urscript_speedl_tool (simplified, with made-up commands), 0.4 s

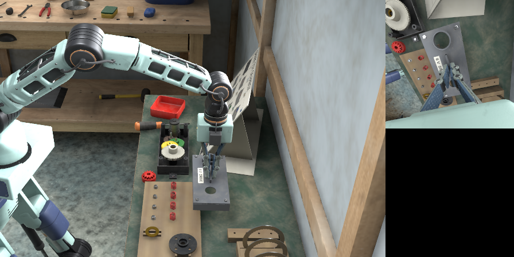R 77 936 1169, -3 100 0, 100 3 1, 5. Base. Camera 1051, 1 56 83, 100 -3 0

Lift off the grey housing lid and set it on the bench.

speedl(in_tool([-0.006, 0.118, 0.096, 0.00, 0.00, 0.00]), a=5)
rq_move(255)
set_base([0.000, 0.000, 0.000])
